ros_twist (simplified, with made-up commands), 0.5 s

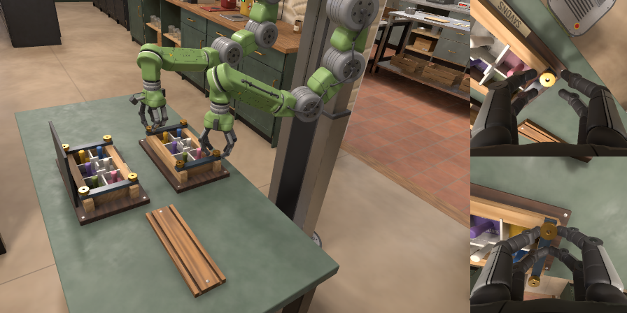R 549 -185 88, 1 0 -100, 26 -97 0, 18, tips 18 -17 146, 18 18 146, -18 5 143, -18 -6 142. L 437 74 96, 0 0 -100, -69 73 0, 36, tips 19 26 146, 18 -26 147, -18 -26 147, -18 26 147. Base. Camera 964 850 697, -51 -66 -55, -82 57 9

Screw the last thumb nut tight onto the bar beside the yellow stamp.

right_twist: {linear: {x: 0.000, y: 0.000, z: 0.000}, angular: {x: 0.00, y: 0.00, z: 0.00}}
right_gripper: {position: 0.003}
right_thumb: {thumb_x: 0.000, thumb_y: 0.000, thumb_z: 0.000}
right_index: {index_x: 0.000, index_y: 0.000, index_z: 0.000}
right_middle: {middle_x: 0.000, middle_y: 0.000, middle_z: 0.000}
right_ring: {ring_x: 0.000, ring_y: 0.000, ring_z: 0.000}
left_twist: {linear: {x: -0.015, y: 0.023, z: -0.011}, angular: {x: 0.00, y: 0.00, z: 1.78}}
left_gripper: {position: 0.036}
left_thumb: {thumb_x: 0.000, thumb_y: 0.000, thumb_z: 0.000}
left_index: {index_x: 0.000, index_y: 0.004, index_z: 0.000}
left_middle: {middle_x: 0.000, middle_y: 0.003, middle_z: 0.000}
left_ring: {ring_x: 0.000, ring_y: 0.000, ring_z: 0.000}
cmd_vel: {linear: {x: 0.000, y: 0.000}, angular: {z: 0.000}}
